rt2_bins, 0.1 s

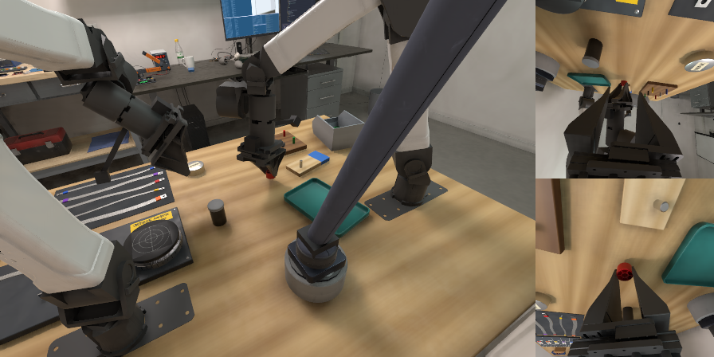R 278 -61 31, -9 14 -99, -85 -53 1, 24. L 282 141 115, -6 -67 -74, 99 -10 1, 46. Camera -192 159 385, 74 -33 -59, -45 -89 -6

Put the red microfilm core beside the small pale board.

0 128 129 124 125 126 128 192 128 128 128 128 128 128 98
